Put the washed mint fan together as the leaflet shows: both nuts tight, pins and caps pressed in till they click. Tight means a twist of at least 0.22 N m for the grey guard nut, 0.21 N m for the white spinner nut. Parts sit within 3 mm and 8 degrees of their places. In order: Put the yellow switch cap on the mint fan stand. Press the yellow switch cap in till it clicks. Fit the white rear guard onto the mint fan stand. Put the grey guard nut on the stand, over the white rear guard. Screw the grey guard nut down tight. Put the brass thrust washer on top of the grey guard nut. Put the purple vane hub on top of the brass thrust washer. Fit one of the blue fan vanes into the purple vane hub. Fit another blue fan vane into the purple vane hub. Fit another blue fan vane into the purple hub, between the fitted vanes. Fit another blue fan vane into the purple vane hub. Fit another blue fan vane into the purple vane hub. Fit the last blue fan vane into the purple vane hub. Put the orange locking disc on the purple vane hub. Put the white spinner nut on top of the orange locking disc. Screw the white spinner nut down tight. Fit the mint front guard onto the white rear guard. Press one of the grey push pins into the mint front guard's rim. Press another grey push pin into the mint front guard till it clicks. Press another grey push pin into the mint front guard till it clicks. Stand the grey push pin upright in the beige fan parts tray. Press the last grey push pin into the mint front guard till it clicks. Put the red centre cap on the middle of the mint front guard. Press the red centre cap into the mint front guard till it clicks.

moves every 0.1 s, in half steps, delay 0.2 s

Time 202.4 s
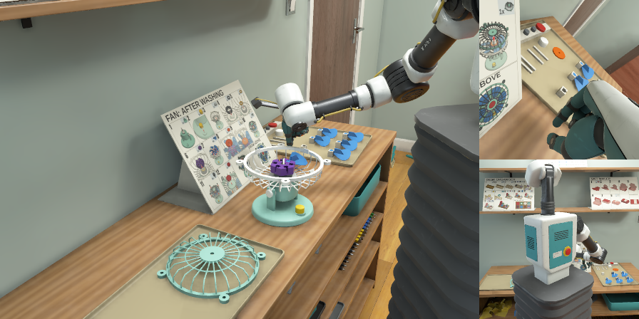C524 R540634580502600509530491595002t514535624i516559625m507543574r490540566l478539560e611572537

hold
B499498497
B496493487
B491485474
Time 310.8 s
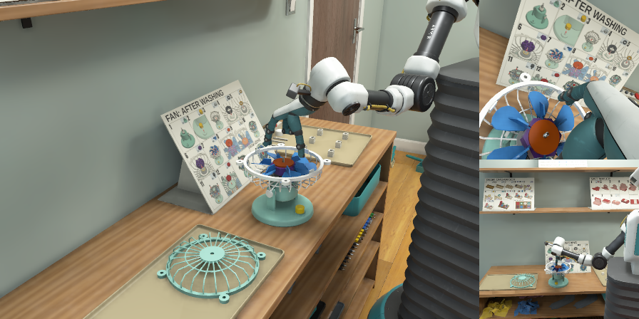C524 R528608512492599492433501575096t515488623i523604625m507607625r490540566l479539559e616581536

R517486581502508498500t500515501i500490500m500488500
R518484595503510496500t500511500i500489500m500488500
R520488606503512496500t500513500i500488500m500488500
R519496605503512496500t500512500i500490500m500488500
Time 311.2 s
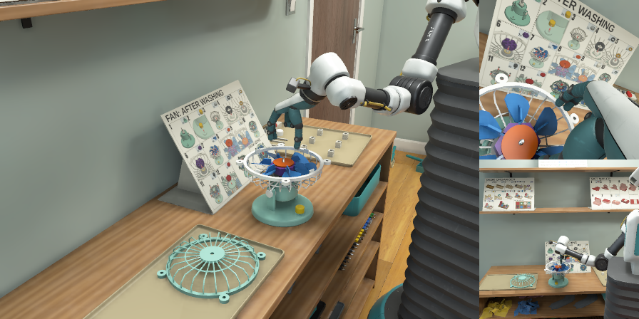C524 R531606527493600494438500578067t515508625i524589626m507590625r490540566l479539559e617585546

R517508611502512498500t500504500i500494500m500489500
R516516617502512498500t500502500i500495500m500495500
R517524621502514498500t500498500i500499500m500499500
R516528621502514498500t500509498i500495499m500496499r500500499l500500499
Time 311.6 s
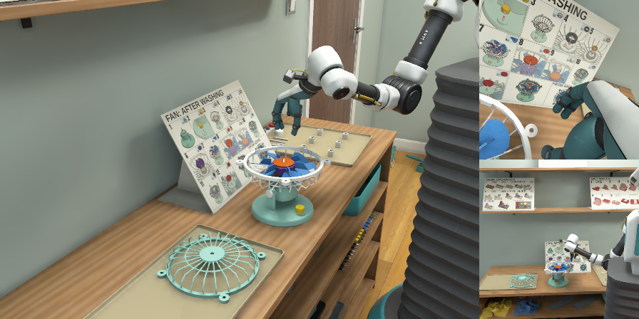C524 R535609554494600496445500584045t515517625i524577626m507577625r490540566l479539559e617590567

R514532619500514498500t500502500i500497500m500497500r499500500l500500501
R514534619500514498500t500509498i499494499m500495499r500500499l500500499
R514534619502514498500t500497500i500500501m500500501r500500501l500500501
R512534616502514498500i500501500m500501500
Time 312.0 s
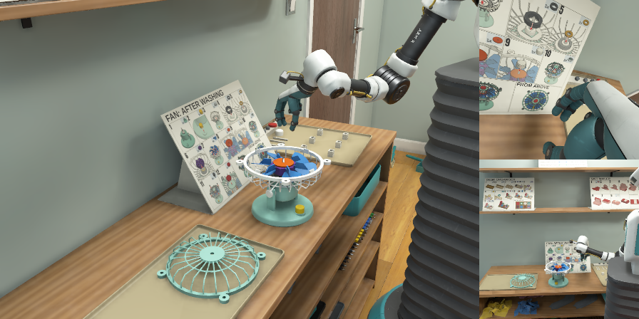C524 R537615576495600497453500588036t515522624i523573625m507573625r490540566l479539559e619587596

R510534618500518498500
R508532618500522498500t500498501
R506532619502524498500r500500499
R502532616502528498500
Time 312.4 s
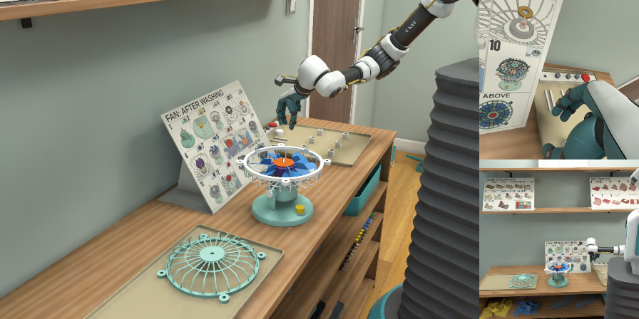C524 R540623602496600498465500594040t515519624i524574625m507574625r490540567l478539560e618571623

R500530618501534496500
R496530617501540496500
R494530617500542498500
R494528617500542498500
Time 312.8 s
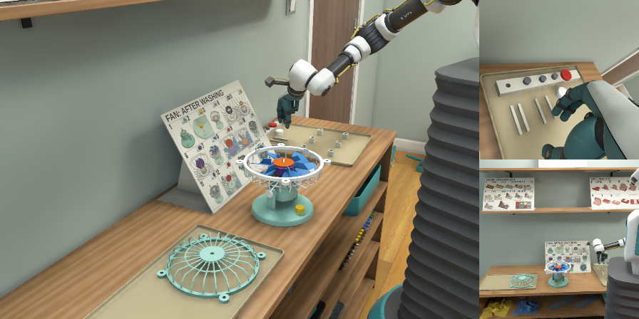C524 R540632630498600500492500600040t515519625i524574625m507574625r490540566l478539560e614556634

R496524607500538498500
R499522591502532498500
R499516567502524498500
R500510545502516498500
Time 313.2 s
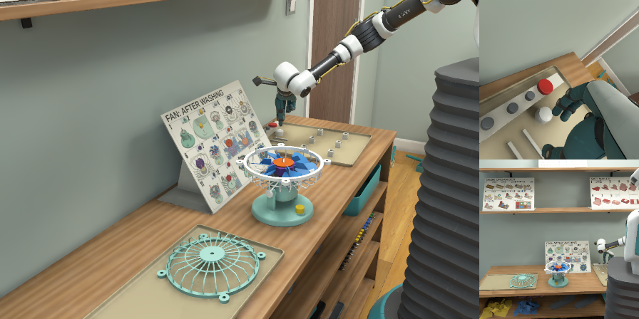C524 R539637650499600500516501599040t515519625i524574625m507574625r490540566l478539560e611558631

R502504521500508498500
hold
hold
hold
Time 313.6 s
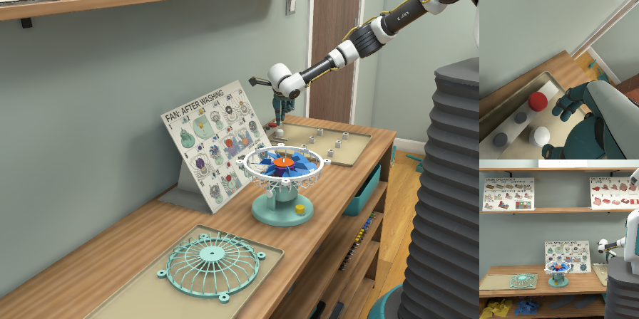C524 R538639656500600500523500597040t515519625i524574625m507574625r490540566l478539560e610560628

hold
hold
R501496496
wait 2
R503494496
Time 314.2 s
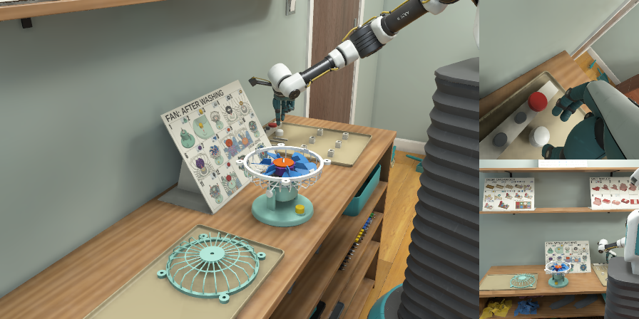C524 R538639656500600500523500597040t515519625i524574625m507574625r490540566l478539560e610561628

hold
hold
R500514498
R502534498
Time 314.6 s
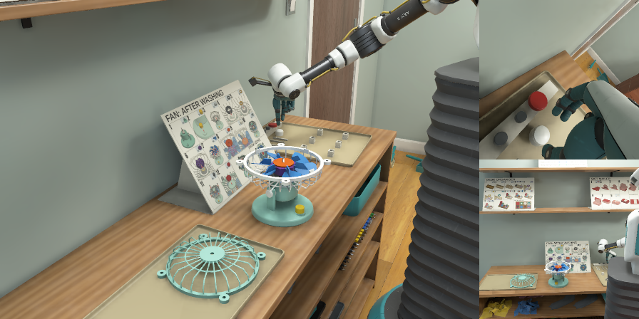C524 R538639656500600500523500597040t515519625i524574625m507574625r490540566l478539560e610560628

R503542496
R503534496502500502500
R503524496
R503516496
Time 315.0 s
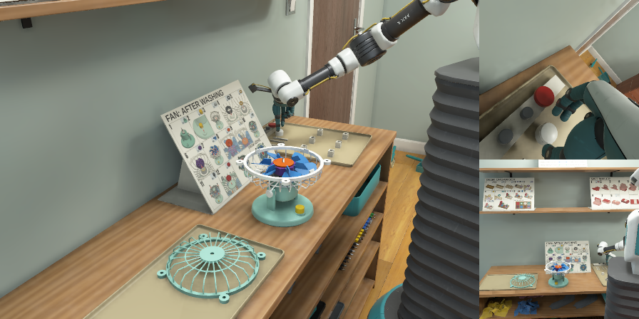C524 R538648656500600500523500597040t515519625i524574625m507574625r490540566l478539560e609567620

R502508498
hold
hold
hold
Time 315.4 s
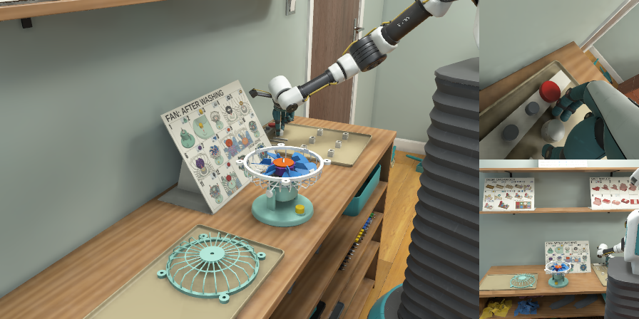C524 R538650656499600500523500597040t515519625i524574625m507574625r490540566l478539560e608569617

hold
hold
R502492498
hold
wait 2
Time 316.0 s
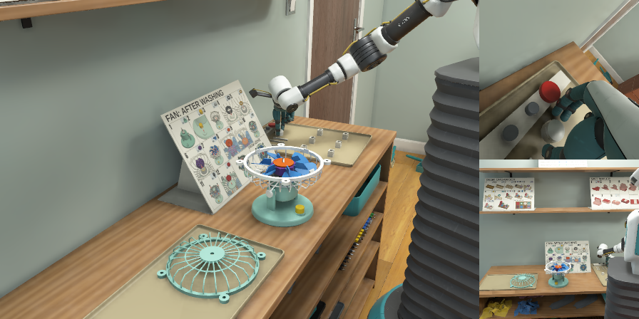C524 R538649656499600500523500597040t515519625i524574625m507574625r490540566l478539560e608569618

Rt500506500i500496500m500496500
hold
Rt500506500i500496500m500496500
Rt500505500i500496500m500496500
Rt500505500i500496500m500496500
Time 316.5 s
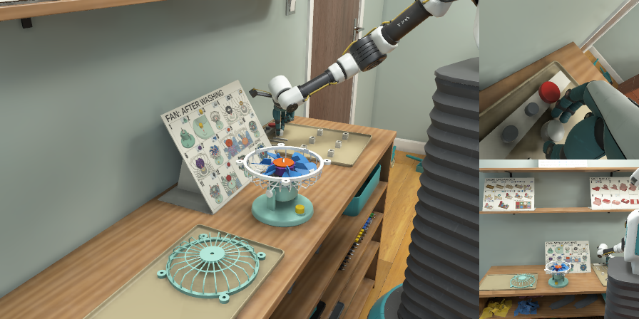C524 R538649656499600500523500597031t515525625i523570625m507570625r490540566l478539560e608569618

Rt499500500i500496500m500496500
Rt500504499i500499500m500499500
Rt501512497i499497499m500497499r500500498l500500498
Rt502519494i499494498m499494497r500500497l501500497
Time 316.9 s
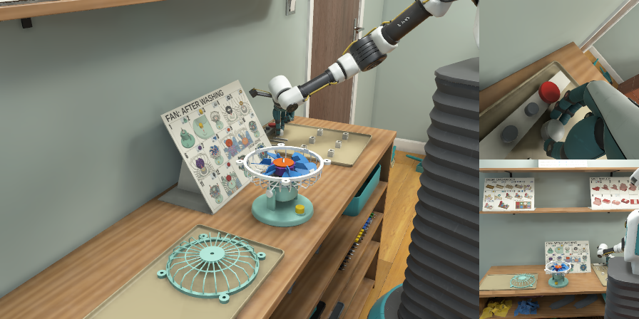C524 R538649656499600500523500597027t515526625i524567625m507567625r490540566l478539560e608569618

Ri499492498m499493497r500500497
Ri499491498m500491497r500500497l501501497
Rt501516496r500500497
R502492498r500500497l500500498
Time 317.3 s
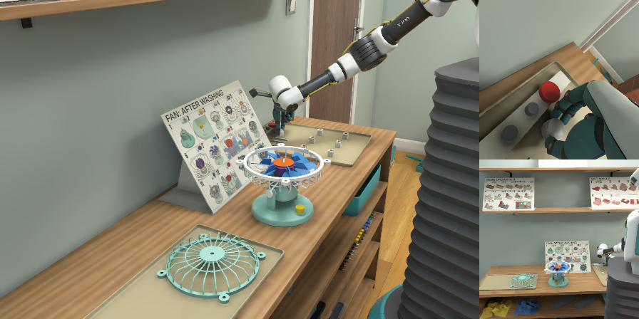C524 R538649656499600500523500597024t516529624i524568625m506568625r490540562l479540556e608569618

R502484498r500500497l500500498
R502474498
R502466498r500501497l500501498
R502462498
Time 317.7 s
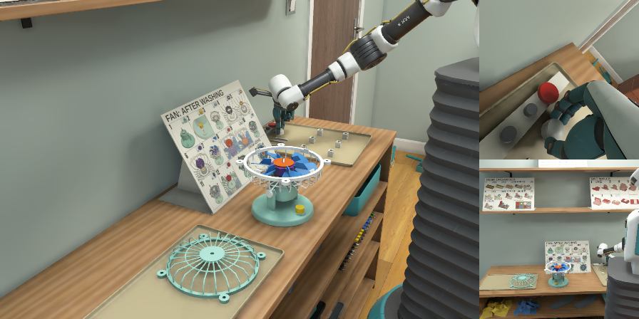C524 R539647656499600500523500597024t516529624i524567625m506567625r490540559l479540553e609568620

R502460498
R502466498r499501499l500501499
hold
hold
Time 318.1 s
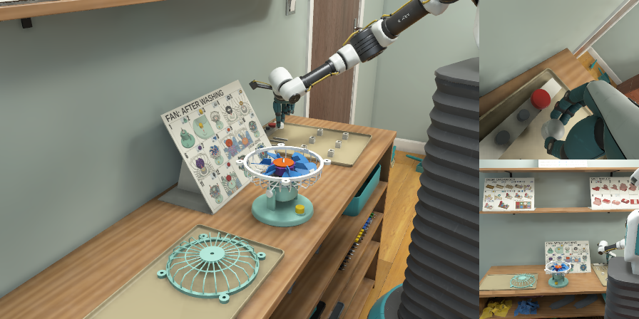C524 R539641656499600500523500597024t516529624i524567625m506567625r490541557l478541552e610562627

Rr500502499l500500499
hold
hold
R500492478500488500500
R500486457500476500500
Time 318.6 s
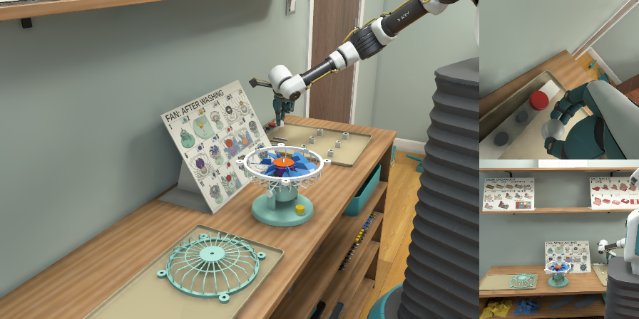C524 R539640656499600500523500597024t516529624i524567625m506567625r490543556l478542551e610562627

R498480435500462500500
R499478418500450500500
R498478406500442500500
R497478398500438500500
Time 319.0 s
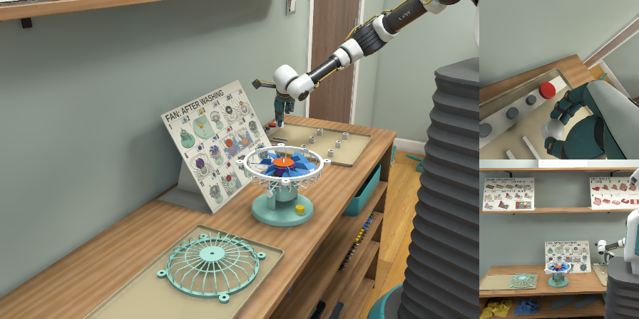C524 R538637644499600500498500600024t516529624i524567625m506567625r490543556l478542551e614558633

R496476395498438498500
R496476395498436498500
R495476397500436500500
R497478398500438500500
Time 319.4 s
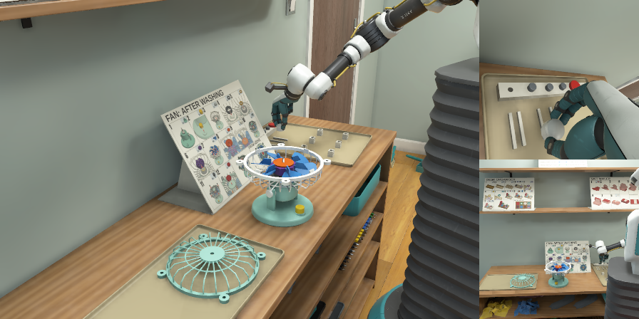C524 R537633623500600500454500589024t516529624i524567625m506567625r490543556l478542551e617557635

R495474397498438500500
R495470397498438500500
R497466398500438500500
R497464398500438500500
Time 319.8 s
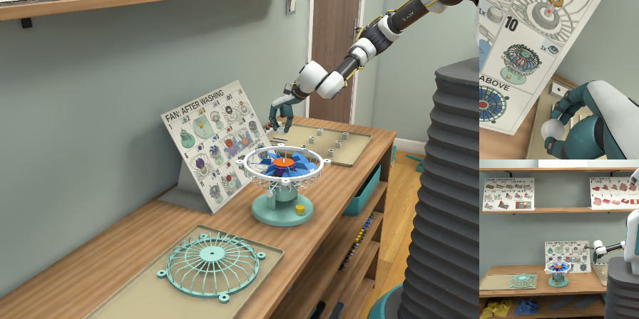C524 R536628602500600500420500559024t516529624i524567625m506567625r490543556l478542551e620560634

R499460398498438500500
R499456398498436500500
R501454398498438500500
R501454400500438500500
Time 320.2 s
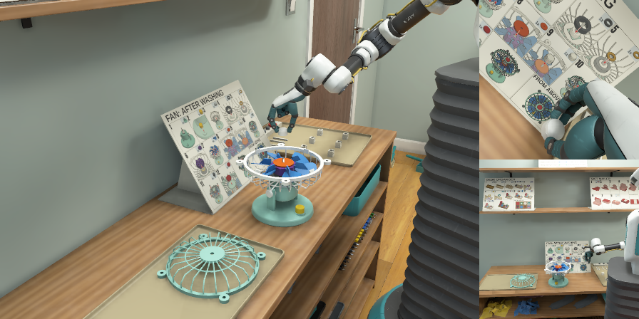C524 R535619578500600500401500512024t516529624i524567625m506567625r490543556l478542551e619563631

R500454404500438500500
R499460410500436500500
R497466418498436500500
R496472426498438500500
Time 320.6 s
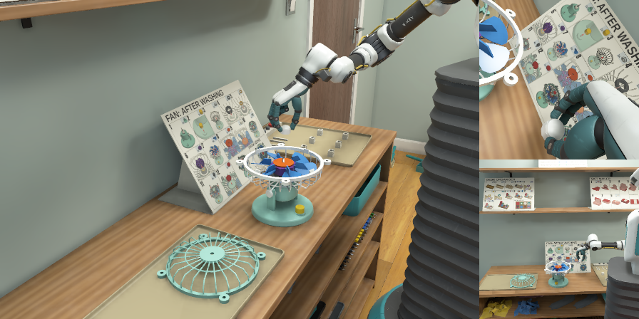C524 R535611561500600500404500473024t516529624i524567625m506567625r490543556l478542551e616569624

R495478432500438500500
R494482434500438500500
R496484438498436500500
R495486442500436500500
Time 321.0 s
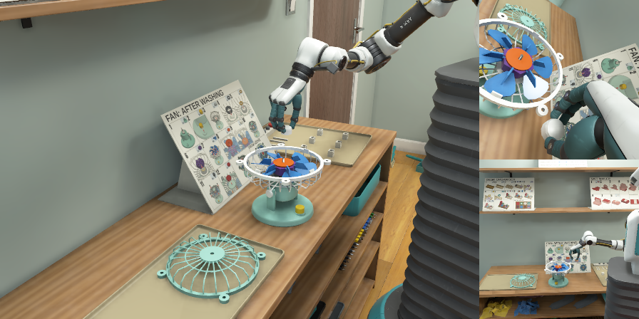C524 R533606545501600500430501429024t516529624i524567625m506567625r490543556l478542551e610573615

R494490446500438502500
R494492446500438502500
R493494450500438500500
R493494452500436500500
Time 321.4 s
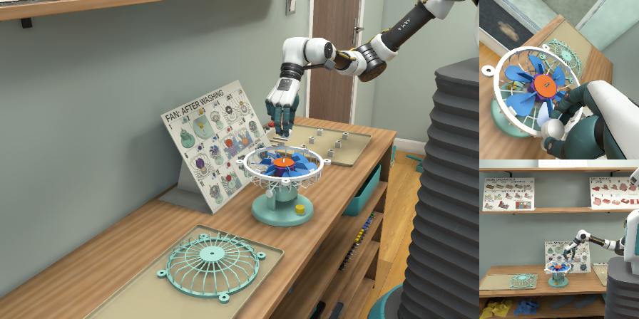C524 R532605535500600500463500407024t516529624i524567625m506567625r490543556l478542551e603575602

R493496454500436500500
R493498454500438500500
R493498452500436500500
R495498454500438500500
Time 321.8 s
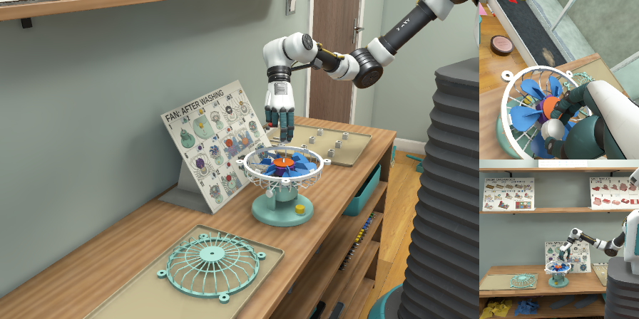C524 R530605524501600500513500401024t516529624i524567625m506567625r490543556l478542551e594574583

R494498456500440502500
R495500460500444502500t500516495
R496500467500454500500
R499502473500464500500
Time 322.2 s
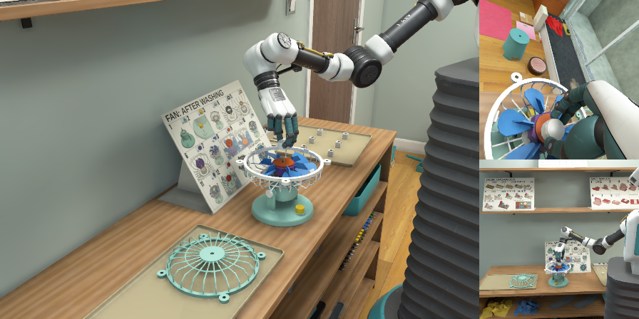C524 R528606516500600500549500413024t515529624i524567625m506567625r490543556l478542551e587566562

R501510484500478502500
R503516493500490502500
R504512501
hold
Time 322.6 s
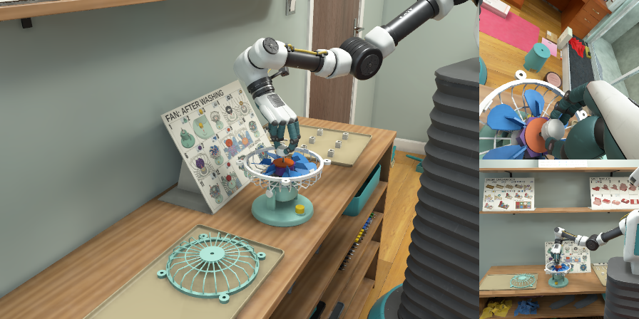C524 R527609512501600500564499423024t515529624i524567625m506567625r490543556l478542551e584560553

hold
R502496498502500500500
hold
hold
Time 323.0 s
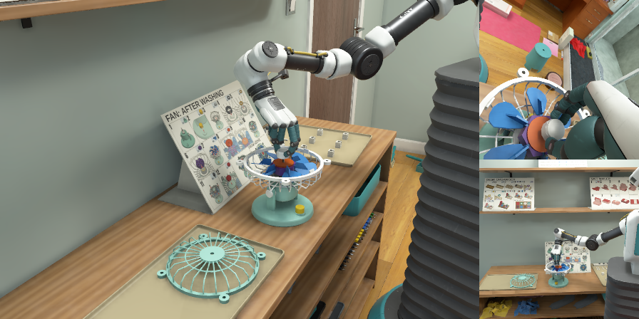C524 R527609512500600500564500423024t515529624i524567625m506567625r490543556l478542551e584560553

R504496501
hold
R504496503
R504498503
hold
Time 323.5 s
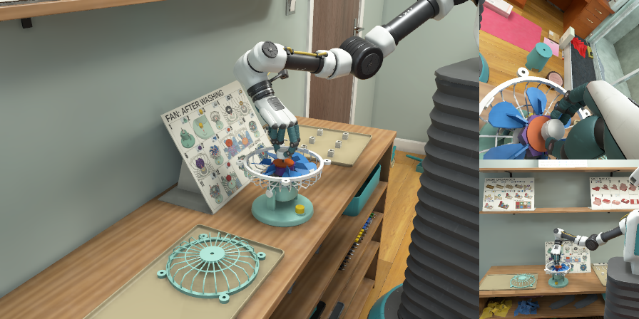C524 R527609512500600500564500423024t515529624i524567625m506567625r490543556l478542551e584560552

R504496501
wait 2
R506498501
R506500501t502516495i499491497
R506504501
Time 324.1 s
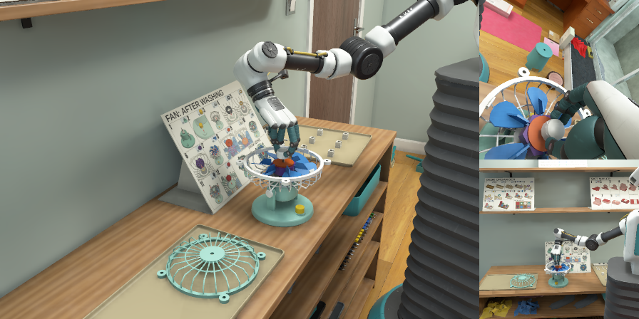C524 R527610512500600500564500423024t515529624i524567625m506567625r490543556l478542551e584560553

R504506501
R504506499
R504506499
R504506499
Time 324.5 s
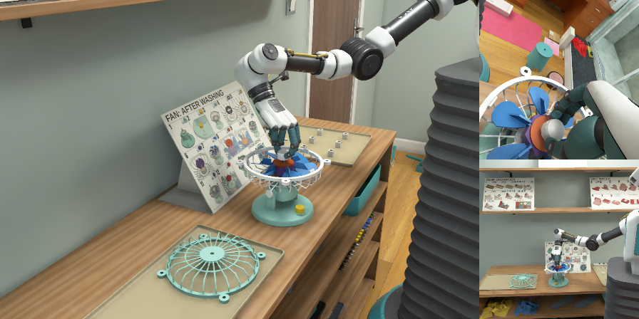C524 R528611513501600500564500423024t515528624i524566625m506567625r490543556l478542551e584560553

R504506501
hold
hold
R504500499500524500500
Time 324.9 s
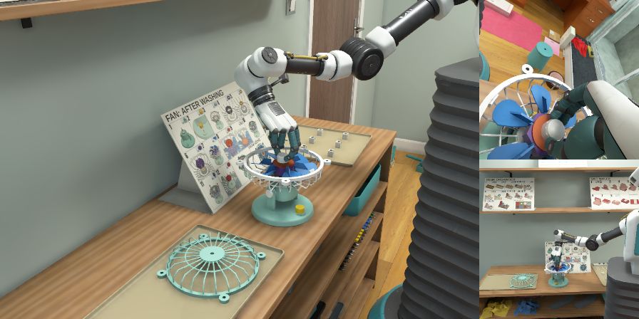C524 R528613513500600500564500423024t515528624i524566625m506567625r490543556l478542551e584560553

R504500499500550502500t502516496i498493499
R504500501498574502500
R504500501498588500500t502515496m500493498
R504502501500596500500i499493498m500494498
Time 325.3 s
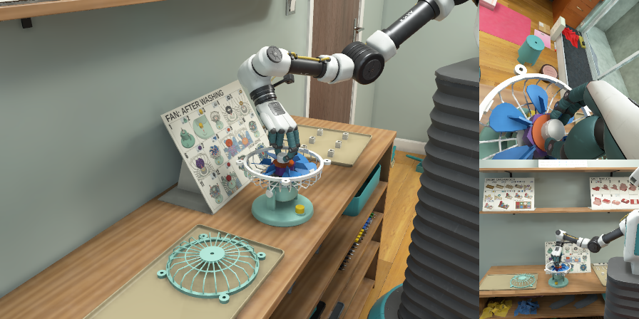C524 R528613512499600500545501411024t515528624i524566625m506567625r490543556l478542551e589569561

R504502499500596500500
R504502499500596500500
R504502499498598500500
R502502498500598500500
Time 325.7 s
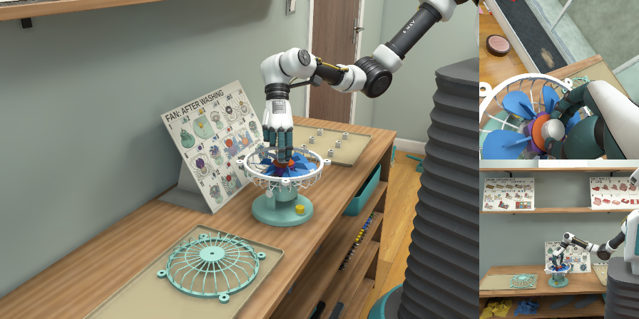C524 R528613512500600500479500402024t515528624i524566625m507567625r490543556l478542551e602581570

R502502498500598500500
R502502498500598500500
R502502498502598500500
R502502498502598500500
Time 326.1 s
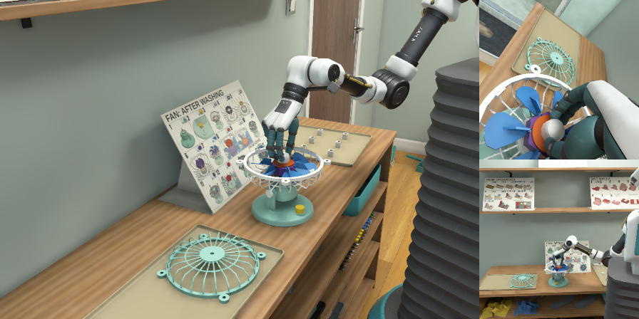C524 R528613512501600499416500445024t515528624i524566625m507567625r490543556l478542551e614588562

R502502498502598500500
R502502498502598500500
R502502498502598500500
R502502498502598500500
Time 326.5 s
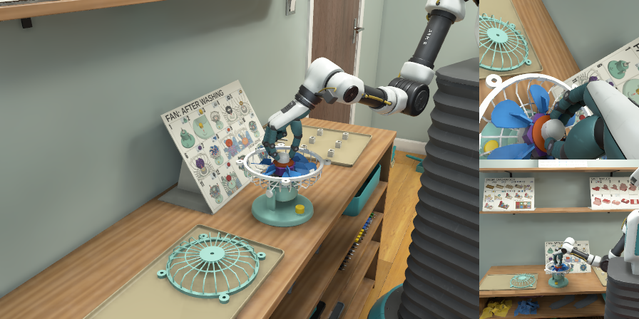C524 R528613512500600499400500503024t515528624i524566625m507567625r490543556l478542551e619587547

R502502500502598500500
R502502500502598498500
R502502500500596498500
R502500500500598500500
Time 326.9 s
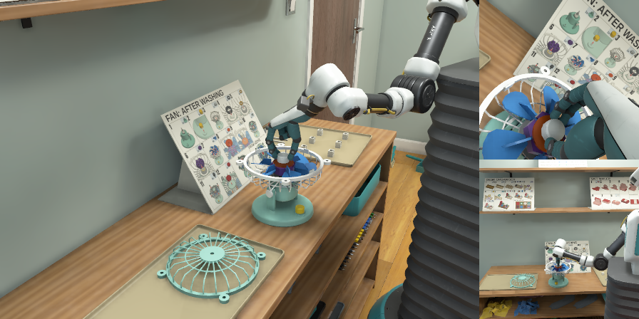C524 R528613512500600499425500566024t515528624i524566625m507567625r490543556l478542551e613578535

R502500500502592500500
R504500501502578498500
R504500501500558498500
R504500501500534500500
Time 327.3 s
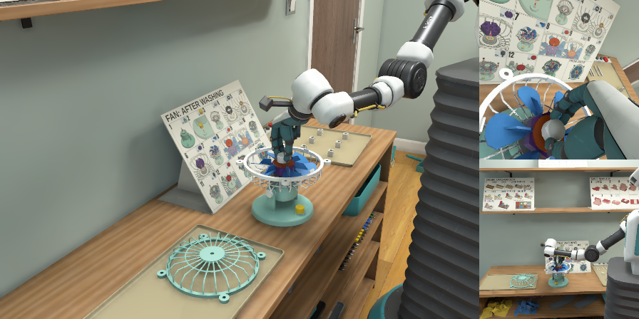C524 R528613512500600500487500599024t515528624i524566625m507567625r490543556l478542551e601563527

Rt504514496m500493497
hold
hold
Rt501507498i499497499m500496499
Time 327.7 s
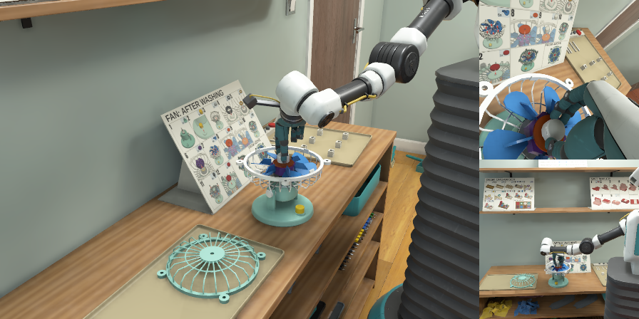C524 R528613512499600500502500600024t516528624i524567625m507567625r490543556l478542551e597557525

Rt499500500i500499500m500500501
Rt499498500i500502500m500502500
Rt499496500i500504500m500504500
Rt499496500i500504500m500504500
Rt500497500m500503500
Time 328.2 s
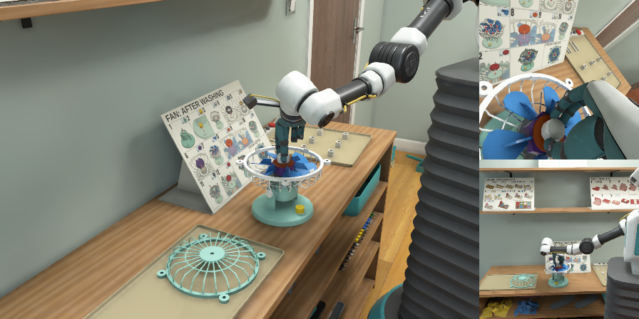C524 R528613512500600500502500600029t516525624i524569625m507570625r490543556l478542551e597557525

Rt500498500m500501500r500498504l501499504
Rl500499503
R504496501500488500500t500499500r500498506l501498506
R504496501500466500500l500500503
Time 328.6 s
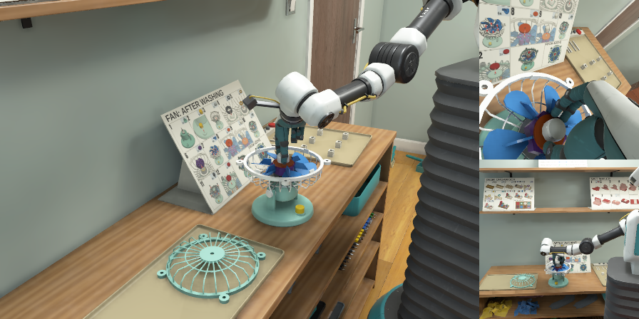C524 R528613512500600500502500600035t515522624i524572625m507572625r490542558l478541553e597558525

R504498501500440500500r500500504l500500503
R504498499500418500500r500500502l500500502
R504498499500402500500r500500502
R504496501500392500500r500500502
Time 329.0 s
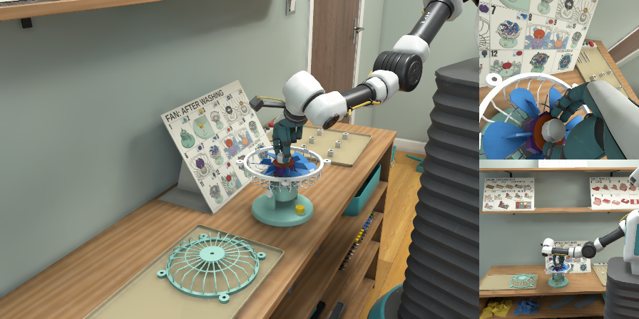C524 R528613512500600500472500596035t515522624i524572625m507572625r490541563l478540557e606570530

R504496501500388502500l501500501
R504496501500388502500
R504498501500386502500
R502498500500386502500l500499501
